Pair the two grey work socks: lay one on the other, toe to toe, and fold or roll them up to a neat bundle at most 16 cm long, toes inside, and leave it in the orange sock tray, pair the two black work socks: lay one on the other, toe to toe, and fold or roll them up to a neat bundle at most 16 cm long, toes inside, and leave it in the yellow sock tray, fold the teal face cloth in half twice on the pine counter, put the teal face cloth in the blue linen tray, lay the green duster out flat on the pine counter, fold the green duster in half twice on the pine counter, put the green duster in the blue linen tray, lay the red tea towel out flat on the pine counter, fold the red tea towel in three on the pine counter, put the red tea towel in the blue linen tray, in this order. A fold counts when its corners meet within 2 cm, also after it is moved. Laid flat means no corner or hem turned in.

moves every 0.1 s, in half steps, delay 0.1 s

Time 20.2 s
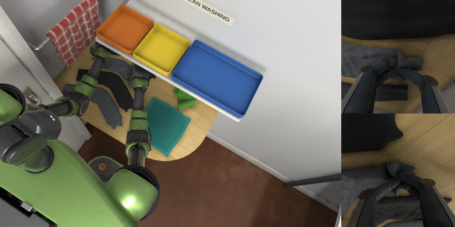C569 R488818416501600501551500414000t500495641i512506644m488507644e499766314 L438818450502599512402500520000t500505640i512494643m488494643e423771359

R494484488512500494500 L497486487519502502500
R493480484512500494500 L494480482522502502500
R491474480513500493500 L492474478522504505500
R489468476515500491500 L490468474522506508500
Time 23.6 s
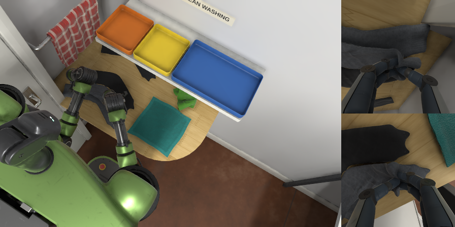C569 R463806373502600504551502414000t500495641i512506644m488507644e494783278 L413806406490597521405484528000t500505640i512494644m488494643e406786314

R493512487 L493510487495494493500
R493516484496498502500 L490516484494492492500
R491520482496496502500 L490518481492492491500
R491522480495496503500 L488522480493492489500
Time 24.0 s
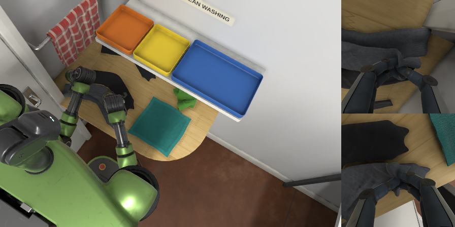C569 R462808371501600503552502415000t500495641i512506644m488507644e494784277 L412808404492598518404488525000t500505640i512494644m488494643e405786313

R491524480495496503500 L488524480492492488500
R491526480496496502500 L490526481493492489500
R491528480 L490526481492494491500
R491528482 L491526482494496492500
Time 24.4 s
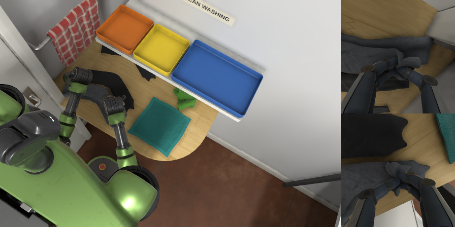C569 R460812368500600500554500416000t500495641i512506644m488507644e494784275 L410812401498599514403495522000t500505640i512494644m488494643e405786312

R493524484500498500500 L493524484494496492500
R494520488 L494520488
R496516489500498500500 L495514491497498495500
R499510492t500512494i500489495m500488495 L495508493t500488494i500510495m500510495
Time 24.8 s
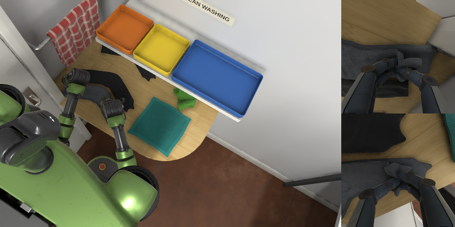C569 R459816366500600500555500416000t500495641i512506644m488507644e495785272 L409816399501599511402499520000t500505640i512494644m488494643e404786310

R502504491t500498501i500501500m500500499 L494504495t500502501i500498500m500498500
R502500491t500487504i500511502m500510502 L494500498t500513505i500489503m500489503
R505498491t500487505i500511503 L493500499t500514505i500489503m500488503
R505498491t500484504i500513502m500513502 L493498499t500516504i500487502m500487502
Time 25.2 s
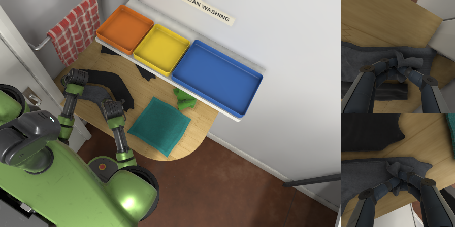C569 R459817365500600500555500416000t500492642i512509645m488509644e495785271 L408817399502599510402500520000t500508642i512491644m488491644e404786309

R505500491t500493501i500507501m500507501 L492498501t500507501i500493501m500494501
R505500491t500494500i500507500m500507501 L493498499t500507501i500490501m500494501
R505500491t500496500i500504500 L493500499t500505500i500491501m500496500
R505500491t500495500i500505500m500505500 L493500499t500505500i500490500m500495500
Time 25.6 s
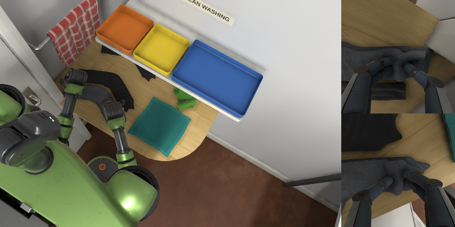C569 R460817364500600500555500416024t500479645i512520647m488520646e495785270 L407817399502599510402500520025t500522646i512480646m488480647e404786310

R505500491t500496500i500504500m500504500 L493500499t500504500i500492500m500496500
R505500491t500494500i500505500m500505500 L493500499t500506500i500491500m500495500
R505498491t500494500i500505500 L493498499t500507500i500491500m500495500
R505498491t500492500i500507500m500505500 L493498499t500507500i500492500m500495500
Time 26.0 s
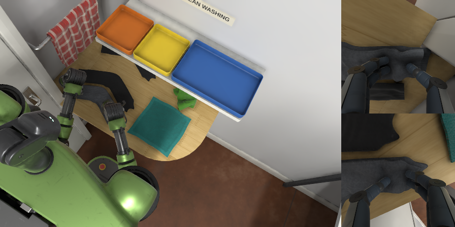C569 R461817363500600500555500416036t500472645i512525646m488526647e496785269 L406817399502599510402500520040t500529646i512470646m488474647e404786309

R503498493t500493500i500506500m500505500 L493498499t500508499i500492500m500495500
R505500494t500492500i500505500m500506500 L493500499i500494500m500496500
R505500494t500495500i500505500m500506500 L493500499t500507499i500493500m500495500
R505500491t500498500 L493500499t500503500m500496500
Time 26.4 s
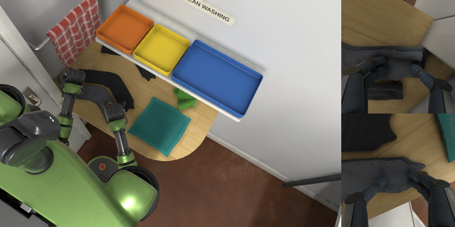C569 R461817362500600500555500416050t500464645i512532646m488531647e496786268 L405817400502599510402500520054t500537645i512463646m488469647e404786309

R505498491 L493498499t500500501i500497501
Rt500501500 Lt500496501i500502501m500504500
Lt500490499i500509500m500509499
Lt500485497i500514498m500514497
